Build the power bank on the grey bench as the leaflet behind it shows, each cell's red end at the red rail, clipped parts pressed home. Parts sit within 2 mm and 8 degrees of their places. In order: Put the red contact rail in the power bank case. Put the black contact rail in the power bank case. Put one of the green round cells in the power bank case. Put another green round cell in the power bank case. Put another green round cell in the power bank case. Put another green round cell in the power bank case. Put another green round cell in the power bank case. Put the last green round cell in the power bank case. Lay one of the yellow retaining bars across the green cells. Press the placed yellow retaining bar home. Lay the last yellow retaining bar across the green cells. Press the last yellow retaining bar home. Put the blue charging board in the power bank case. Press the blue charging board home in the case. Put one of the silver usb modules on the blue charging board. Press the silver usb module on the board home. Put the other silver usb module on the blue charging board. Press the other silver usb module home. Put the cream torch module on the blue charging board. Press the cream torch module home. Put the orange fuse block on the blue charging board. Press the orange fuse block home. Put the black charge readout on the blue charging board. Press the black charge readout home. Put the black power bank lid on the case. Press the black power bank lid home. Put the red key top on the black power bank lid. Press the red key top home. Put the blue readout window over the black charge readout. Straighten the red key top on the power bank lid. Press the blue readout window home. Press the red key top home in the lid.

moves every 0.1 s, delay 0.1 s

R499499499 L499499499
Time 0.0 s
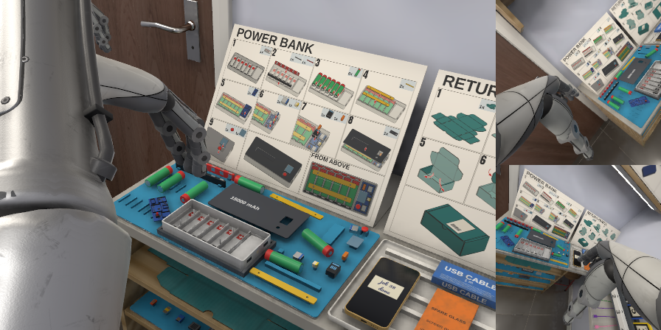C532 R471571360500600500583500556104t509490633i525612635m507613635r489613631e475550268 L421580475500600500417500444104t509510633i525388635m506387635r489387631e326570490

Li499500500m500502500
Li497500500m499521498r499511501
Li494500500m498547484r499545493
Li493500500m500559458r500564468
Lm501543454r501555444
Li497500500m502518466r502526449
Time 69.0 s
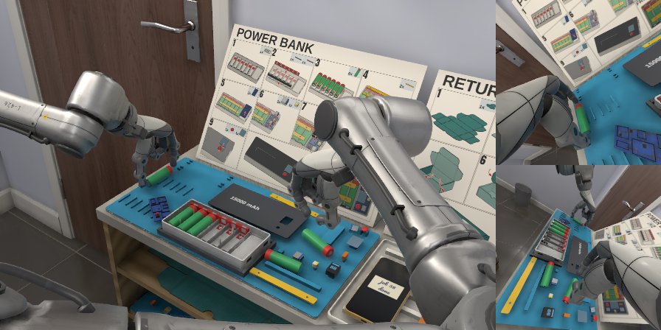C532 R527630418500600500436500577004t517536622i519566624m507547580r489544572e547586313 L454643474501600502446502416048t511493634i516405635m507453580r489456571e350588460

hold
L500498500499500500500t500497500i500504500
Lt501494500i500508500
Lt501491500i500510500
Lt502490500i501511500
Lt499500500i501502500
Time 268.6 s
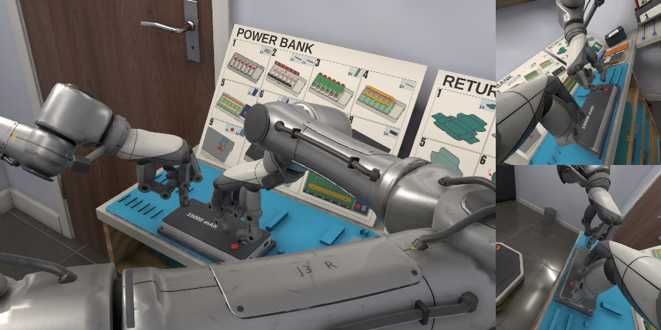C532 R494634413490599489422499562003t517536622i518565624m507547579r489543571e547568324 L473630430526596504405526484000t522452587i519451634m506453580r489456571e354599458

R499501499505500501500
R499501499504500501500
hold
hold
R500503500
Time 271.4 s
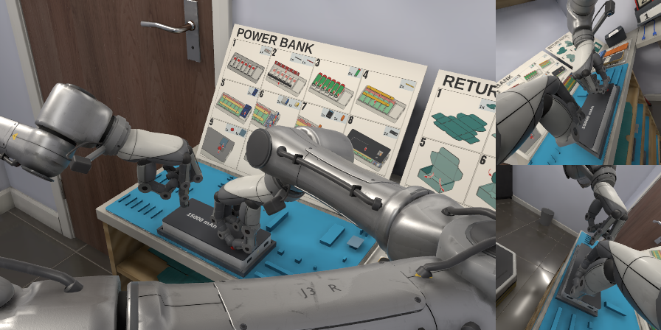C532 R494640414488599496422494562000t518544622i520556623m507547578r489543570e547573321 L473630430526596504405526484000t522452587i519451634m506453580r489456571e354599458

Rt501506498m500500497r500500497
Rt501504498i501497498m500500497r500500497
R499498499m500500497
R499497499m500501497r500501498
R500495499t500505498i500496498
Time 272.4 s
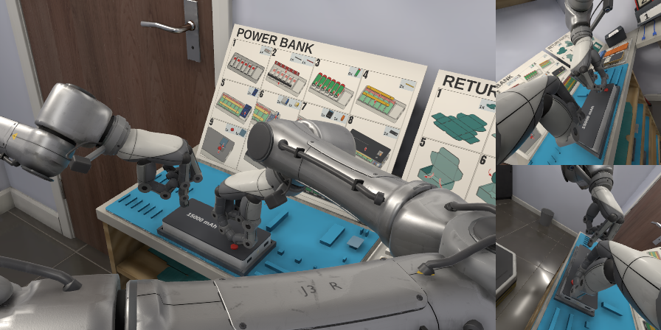C532 R495637414489599496422494562000t519544622i520556624m507548571r489545563e547572320 L473630430526596504405526484000t522452587i519451634m506453580r489456571e354599458

Rt501504499i501497499m499500500
Rt501503499m500500502r500500501
Rm500500503r500500502
Ri500497498
Rr500499502
R500498500t500502498i500498498m500500501e499498504
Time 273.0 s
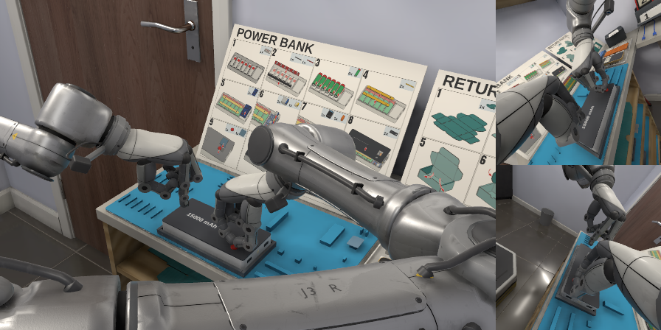C532 R495639413488599496422494562000t519544623i520556624m507548572r489545564e547573320 L473630430526596504405526484000t522452587i519451634m506453580r489456571e354599458

R499492500t500499499i500501499m500500502r500499502e500495502
R499488499t499495500i499506500m500501504r500499505e500494502
R498490498t499492500i499509500m500501504r500499506
R497494499m500500502
Rm500500502
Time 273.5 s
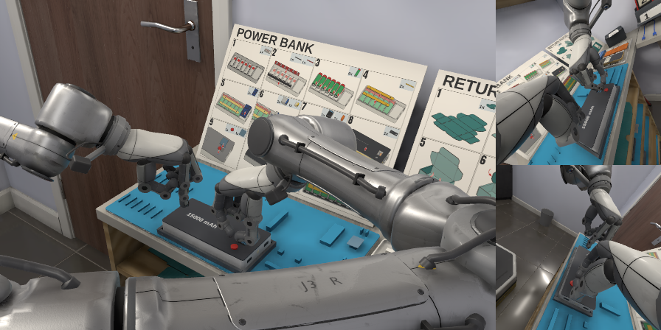C532 R495635414489599496422494562000t518540622i519562623m507548576r489543569e548570320 L473630430526596504405526484000t522452587i519451634m506453580r489456571e354599458

Rt500499500
Rm500500502
hold
hold
R499503499m500499501
R499507499499501500500
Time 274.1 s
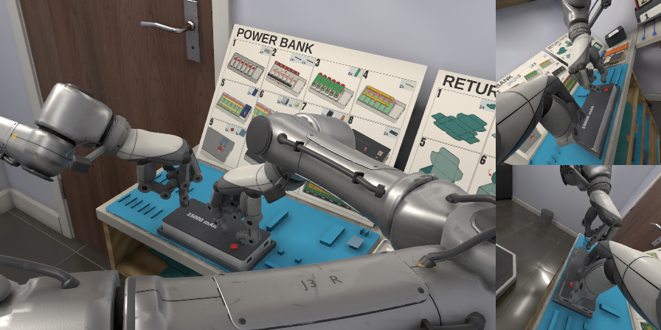C532 R494635414489599496422494562005t517536622i519566623m507548579r489543571e548570320 L473630430526596504405526484000t522452587i519451634m506453580r489456571e354599458

R499509499t500501500
R499508499500500500500
R499505499
R500503499
R500502499
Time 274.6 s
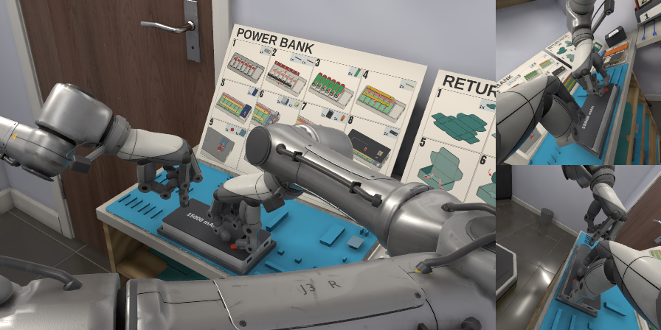C532 R494639413488599495422494563004t517537622i519566623m507547580r489543571e547572321 L473630430526596504405526484000t522452587i519451634m506453580r489456571e354599458

hold
R499500500
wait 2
Ri500502500
Rt500503500i500498500
Rt501505500i500497500
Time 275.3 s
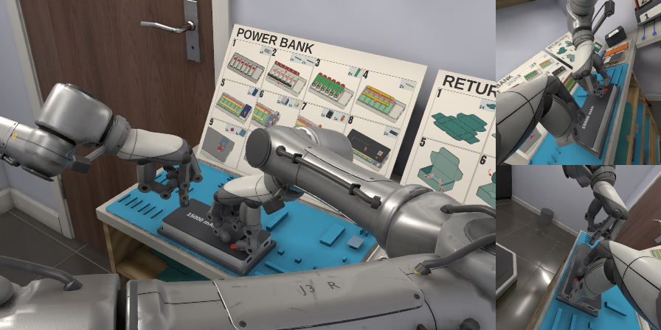C532 R494640414488599495422494563004t517537622i519567623m507547580r489543571e547573321 L473630430526596504405526484000t522452587i519451634m506453580r489456571e354599458

hold
Rt501505500i501497500
Rt501505500i501497500
Rt501505500i500497500
Ri500497500
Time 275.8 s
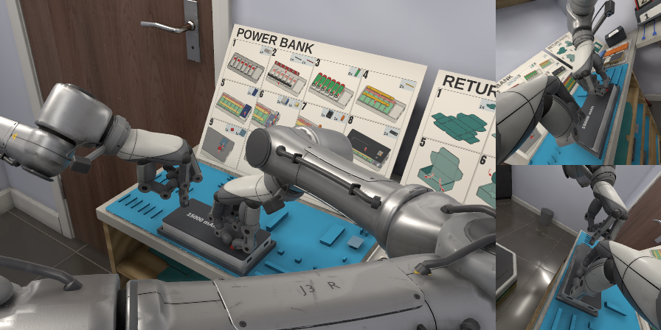C532 R494640414488599495422494563000t519544622i520562624m507547580r489543571e547573321 L473630430526596504405526484000t522452587i519451634m506453580r489456571e354599458

Ri500497500
Ri500497500
Ri500496500
Rt500502499i500499499
Rt501504499i501498498m500500498r500501498
Rm500500497r500500497
Rm500500496r500500497
R499498499i500497499m500500497r500500497
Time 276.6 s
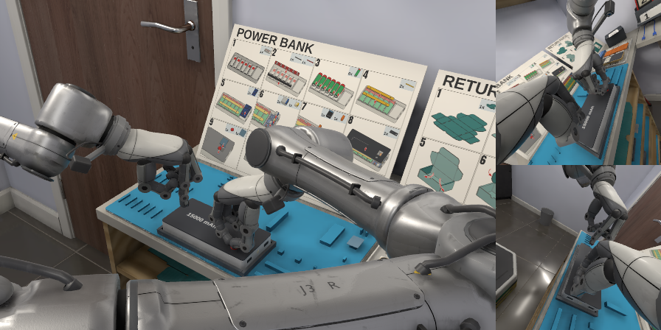C532 R494640414488599495422494563000t519547622i520560624m507547577r489544569e547573321 L473630430526596504405526484000t522452587i519451634m506453580r489456571e354599458

R499496499i500497499m500500497r500501497
R500495499
R501494499
R501493499
R501496499
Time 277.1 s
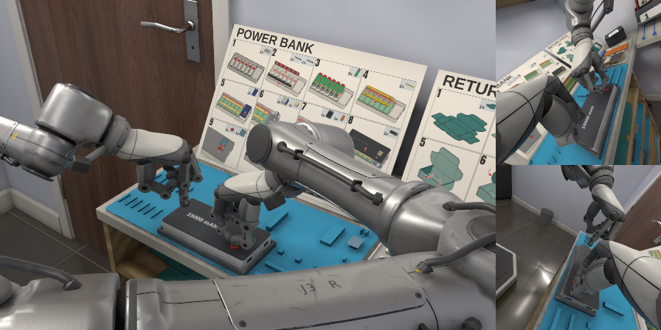C532 R494638414488599495422494563000t519547622i519560624m507547574r489545566e547572321 L473630430526596504405526484000t522452587i519451634m506453580r489456571e354599458

R501502499t500502499
R500505499i500498499
hold
hold
R500498499 L500499498
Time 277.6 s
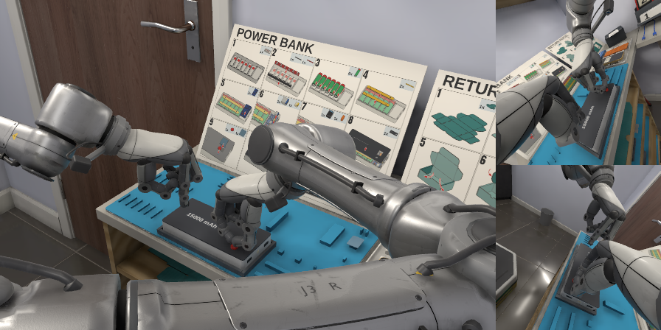C532 R495639413488599495422494563000t519547622i519560624m507547574r489545566e547572321 L473630430526596504405526484000t522452587i519451634m506453580r489456571e354599458

R505494500t500500499i500499499 L505498494500501498500
R511489502t499494500i500504500m499500502r500499503 L511497489501501496500
R523489503499500500500t498488500i499508500m500499504r500499505 L518496484501500493500
R534492505t498488500i499509500m500498504r500499505e499497505 L523496479502500491500
R543494507498499500500m500499504e498499508 L528497475502500489500
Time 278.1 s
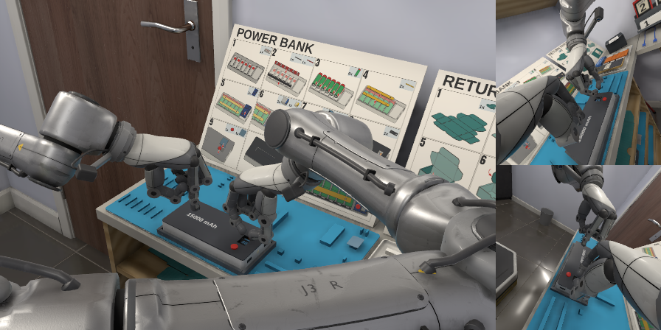C532 R502635415488599494422494563000t518539622i519565624m507546577r489543569e548571320 L479628425533594505407534485000t522452587i519451634m506453580r489456571e358604456

R548496508498499500500m500500502e497502510 L530500473502500488500
R550499508498500500500e496503513 L525506477502500490500
R550501508498500500500m500501501 L518511482501500492500
R549502508498499500500i500499500 L509513489
R545504508498499500500 L502511496500500498500
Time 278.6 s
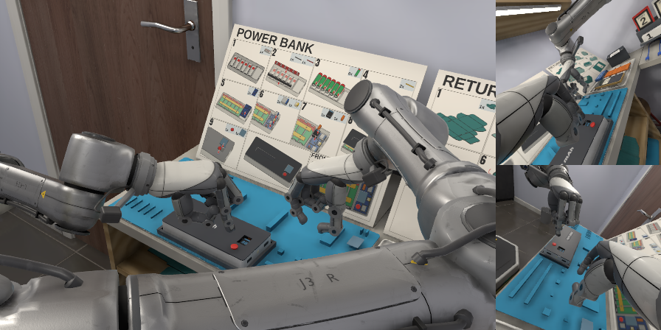C532 R529635419487599491422495562008t517533622i518569623m507546580r489543571e546572325 L493631414548587507414549486000t522452587i519451634m506453580r489456571e370621446

R538508507498500499500 L499506500
R529510505498500499500 L499502499500500499500
R517511503
R507511501
hold
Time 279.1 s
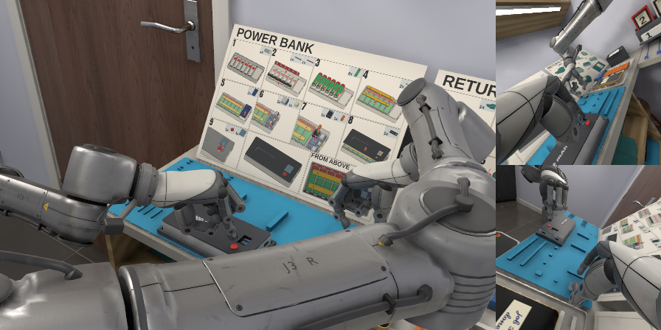C532 R545640422486598488421496561008t517533622i518569624m507546580r489543571e541576336 L493634414549587508414550486000t522452587i519451634m506453580r489456571e369625443

R499501499
hold
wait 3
R498498500
hold
hold
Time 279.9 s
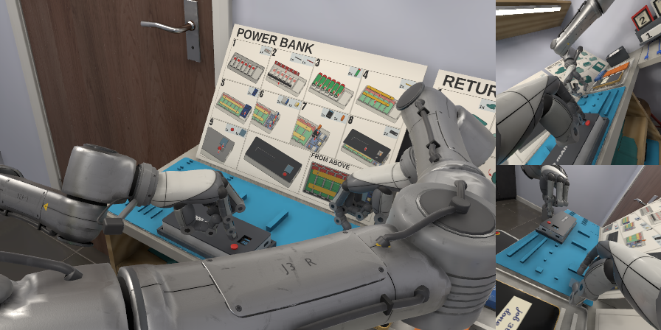C532 R545641422487598488421497562008t517533622i518569624m507546580r489543571e541577337 L493634414549587508414550486000t522452587i519451634m506453580r489456571e369625443

hold
R499503499 L499503500
R499507499 L499506500
R499508499 L499507500
R499507499 L499506499
R499505499 L499504499
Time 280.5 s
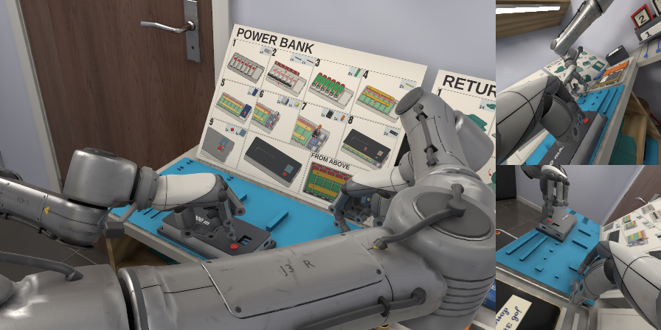C532 R545644422487598488421497561008t517533622i518569624m507546580r489543571e540578337 L493636414549587508414550486000t522452587i519451634m506453580r489456571e369626442

R499503499 L499502499
R499502499 L499501500
hold
hold
hold
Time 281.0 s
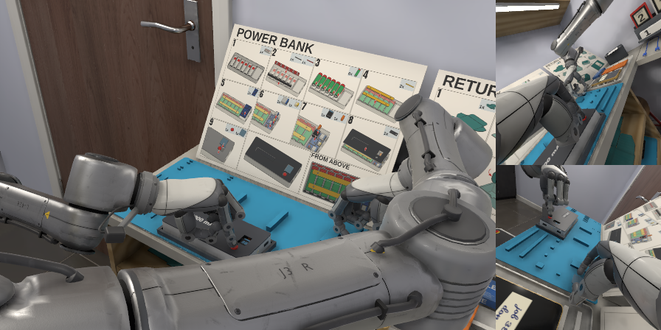C532 R545646422487598488421497561008t517533622i518569624m507546580r489543571e540580338 L493638414549587508414550486000t522452587i519451634m506453580r489456571e368627442

Rt500503500i500498500 L499501499
Rt500504500i500496500 L498502499
Rt501504500 L498504499i499497501
Rt501504500i501496500 L498506500i499497501
R499500499t500501500i500499500 L498507500i499496501
R499500500t500501500i500498500m500501499r500500499 L499508500i500498501
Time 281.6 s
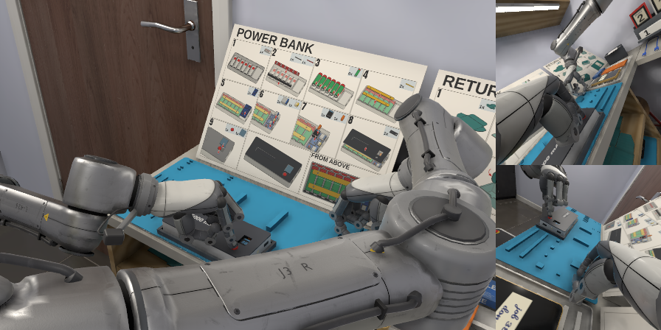C532 R545646422487598488421497562003t517537622i518566624m507546580r489543571e540579338 L493638413550586508415550486000t523452587i519448634m506453580r489456571e367628441

R499500500t500501500m500501498r500500498 L499509500
Ri500498500
Rm500500498 L501506501
Rr500501499 L503503501i500501500
L503499501
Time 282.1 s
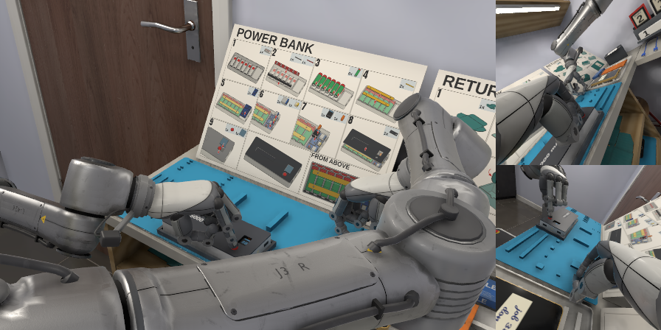C532 R545646422487598488421497562001t518538622i519564624m507547578r489543569e540580338 L492638413550586508415551486000t523452587i518445636m506453580r489456571e367628441

L502495500i500502499e506493505
L501491500
L500488500
L499491499
Li500498501
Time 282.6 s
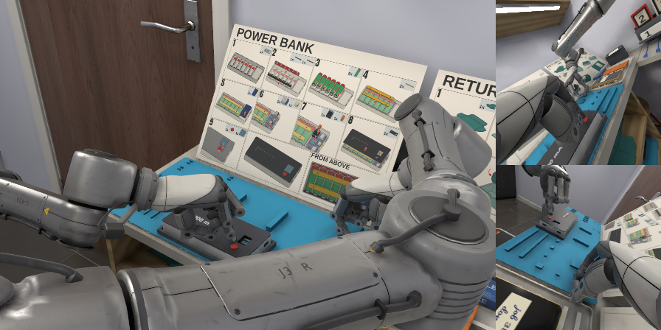C532 R545646422487598488421497561001t518538622i519563623m507547577r489544568e540580338 L493635414549587508414550486000t522452587i519451634m506453580r489456571e369625443

hold
hold
L499501500
L500503500
L500505499
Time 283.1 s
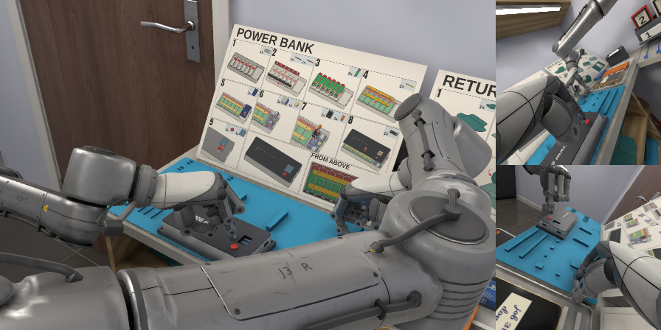C532 R545646422487598488421497561001t518538622i519563623m507547577r489544568e540579338 L493635414549587508414550486000t523452587i519449634m506453580r489456571e369625443

L499505499
L499504500
L499503500
L499503499
L499503499
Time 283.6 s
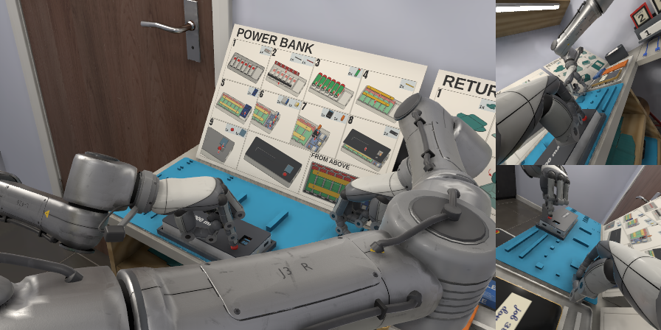C532 R545646422487598488421497561001t518538622i519563623m507547577r489544568e540579338 L493637414549587508414550486000t523452587i519449634m506453580r489456571e368626442

L499504499
L498506500
L498508500
L498511500i500501500
L499512500i500502499
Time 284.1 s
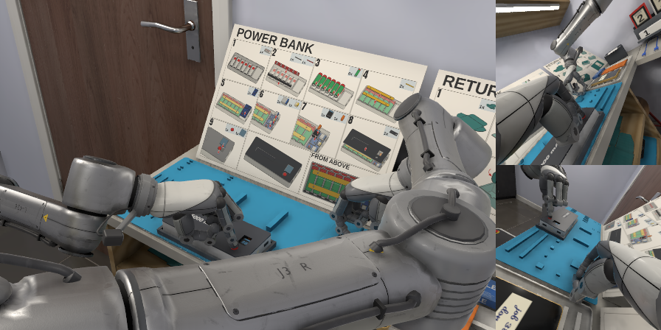C532 R545646422487598488421497562000t518538622i519563623m507547577r489544568e540580338 L492638413550586508415551486000t523452587i519446635m506453580r489456571e367628441

Rt500502500 Li500504499
L501508501i500504499
L502504501i501509497
Ri500499500 L502499501i501508498
L502494501
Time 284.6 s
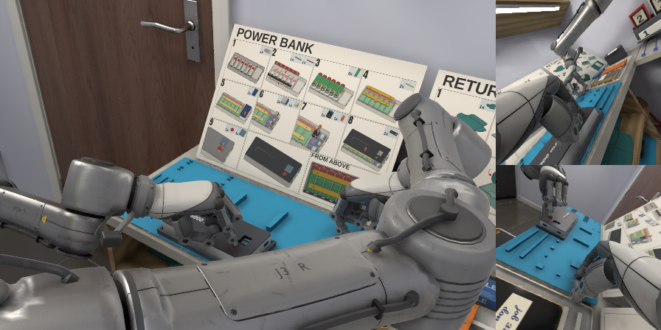C532 R545646422487598488421497561000t518538623i519563623m507547577r489544568e540580338 L492638413550586508415551486000t523452587i518445635m506453580r489456571e367628441

L501490500i500504499e506491507
Re498497503 L500488499i500503499
L499492499i500498501
hold
L499499500
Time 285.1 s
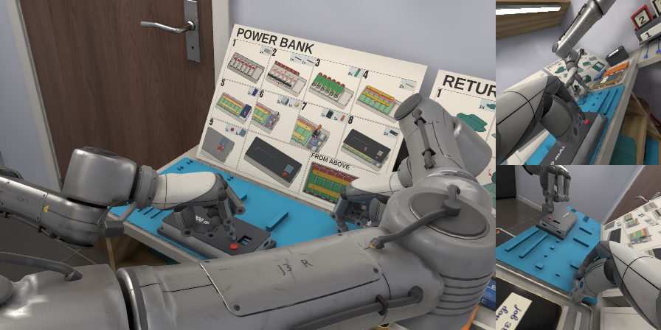C532 R545646422487598488421497562000t518539623i519562623m507547577r489544568e540578338 L493635414549587508414550486000t523452587i519451634m506453580r489456571e369625443

hold
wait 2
L499501500
L500503500
L500505500
L499505499
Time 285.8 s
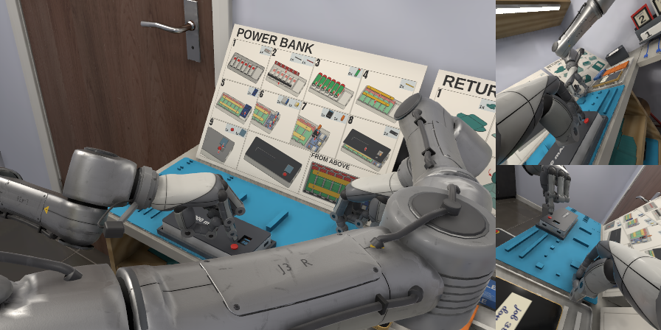C532 R545646422487598488421497562000t518539623i519562623m507547577r489544568e540578338 L493636414549587508414550486000t523452587i519449634m506453580r489456571e369625443

L499504499
L499503499
L499503500
L498503500
L498504500i499499500
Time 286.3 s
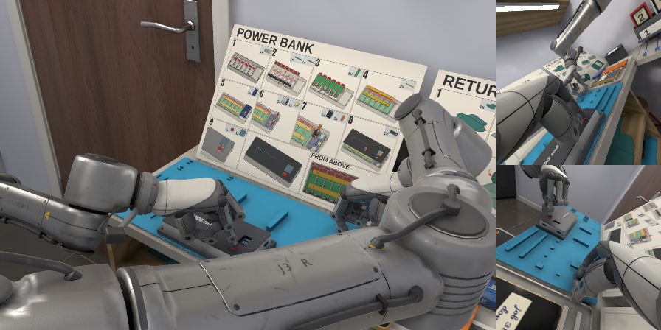C532 R545646422487598488421497562000t518539623i519562623m507547577r489544568e540578338 L493638414549587508414550486000t523452587i519449634m506453580r489456571e368627442

L498506499
L498510500
L498514500i500499500
L498515500i500501500
Rt500501499
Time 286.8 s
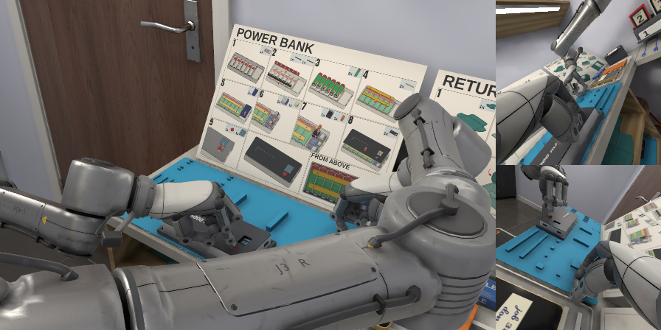C532 R545646422487598488421497562000t518539623i519562623m507547577r489544568e540579338 L492639413551586508415551487000t523452587i518446635m506453580r489456571e367628440

Rt500502499i500499500 L501511501500499502500
L503507502
L504501502i501506498
L503494502i501506498
L502490501e507490508
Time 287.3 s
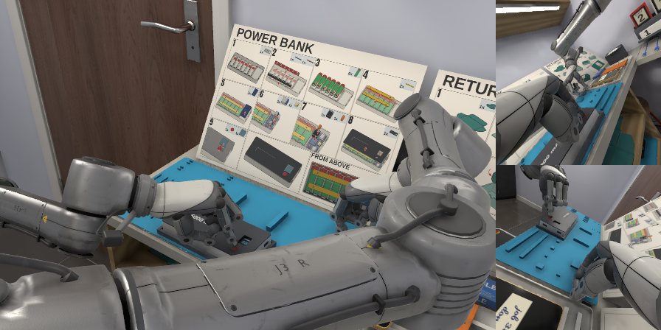C532 R545646422487598488421497561000t518539622i519562623m507547577r489544568e540579338 L493638414550586508415550486000t523452587i519448634m506453580r489456571e367628440

L500488499
L499491499i500499500
hold
hold
hold
L501502500
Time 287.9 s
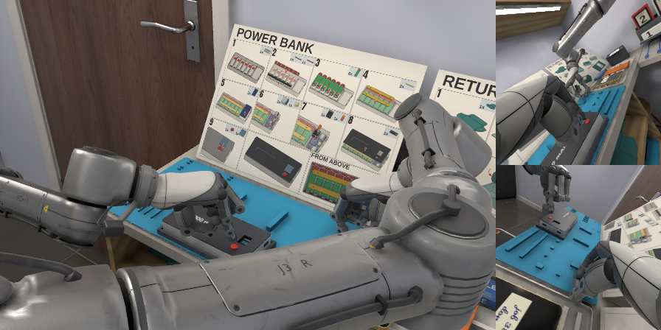C532 R545646422487598488421497561000t518540622i519561623m507547577r489544568e540579338 L493635414549587508415550486000t522453587i519451633m506453580r489456571e369625443

L503504501
L502505501
L500504500
L499503499
L499503499
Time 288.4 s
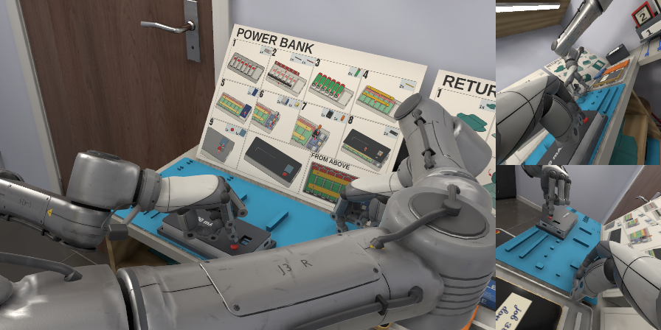C532 R545646422487598488421497561000t518540622i519561623m507547577r489544568e540579338 L494637414549587508415550486000t522453587i519451633m506453580r489456571e369626442

L499503499
L498503499
L498504499
L498505500i499498501
L497506500
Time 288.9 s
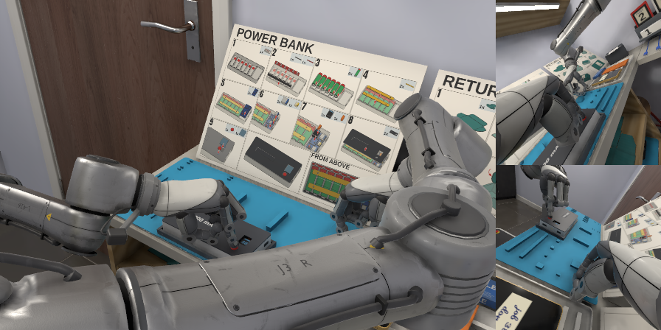C532 R545646422487598488421497561000t518540622i519561623m507547577r489544568e540579338 L494638414550586508415550486000t522453587i519451634m506453580r489456571e369627441

L497508500i499497501
L498509500
hold
hold
Li500502499
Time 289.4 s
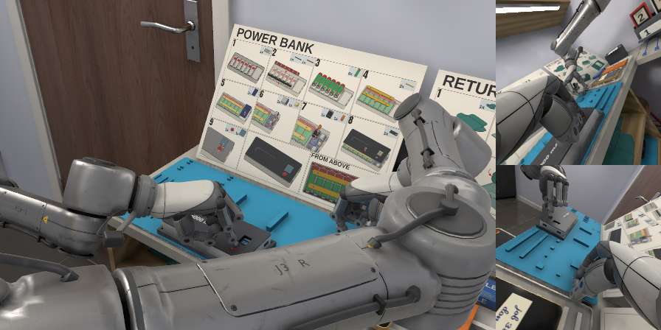C532 R545646422487598488421497562000t518540622i519562623m507547577r489544568e540579338 L493639413550586508415551486000t523452587i518446635m506453580r489456571e367628441

Li500503499
hold
hold
L500510500
L501511500i501503499
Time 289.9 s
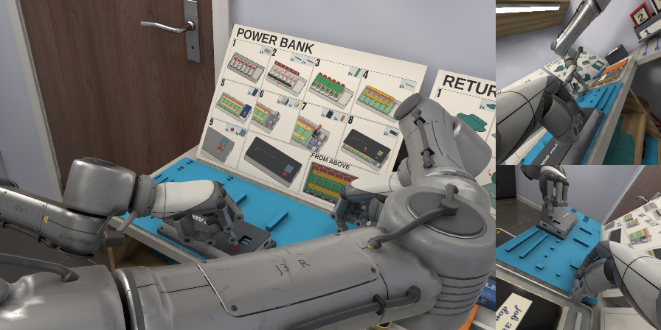C532 R545646422487598488421497562000t518540622i519562623m507547577r489544568e540579338 L493638414550586508415551486000t523452587i518446635m506453580r489456571e367628441

L501512501i501504499
L501513501
Li500504498
Li501505498
hold
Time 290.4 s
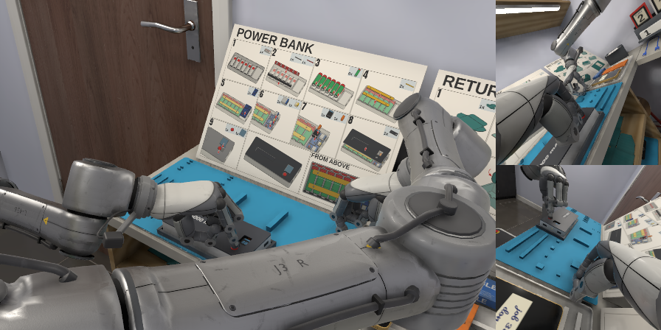C532 R545646422487598488421497562000t518540622i519561623m507547577r489544568e540579338 L493639413551586508415551486000t523452587i518445635m506453580r489456571e367628440

Li500503499
hold
L500511501
L500508501i500504499
L501505501
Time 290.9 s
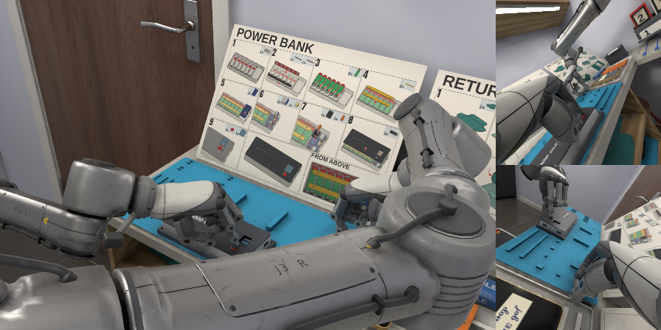C532 R545646422487598488421497562000t518540622i519561623m507547577r489544568e540579338 L493639413551586508415551486000t523452587i518444635m506453580r489456571e367628440

L503501501i501505499
L503498501i501509497
L503496501i501508497
L501493501
L500490500
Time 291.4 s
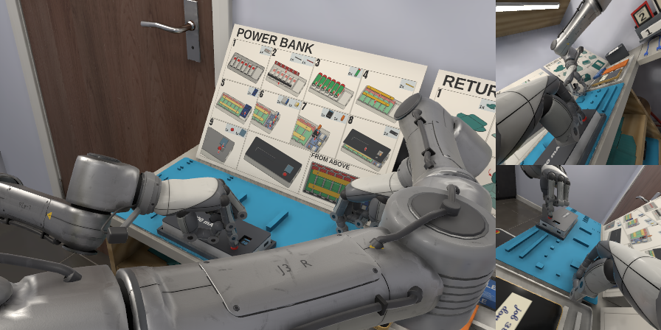C532 R545646422487598488421497561000t518540622i519561623m507547577r489544568e540579338 L494637414549587508415550486000t523452587i519453633m506453580r489456571e369627441

L499490499i500498501
Li499496501
Li499496502
hold
hold
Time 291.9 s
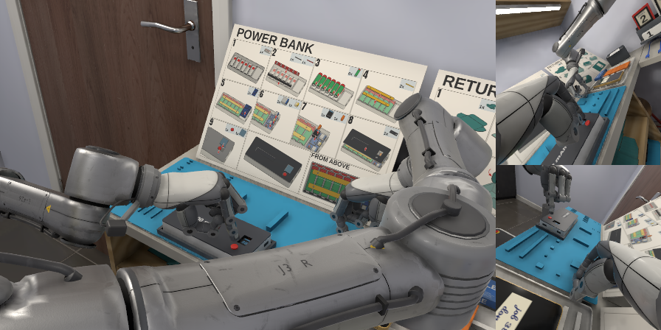C532 R545646422487598488421497561000t518540622i519561623m507547577r489544568e540579338 L494634414549587508415550486000t523452587i519450634m506453580r489456571e370626442

R500500498 Li500498501
R501500498
R502499498
R502499497
hold
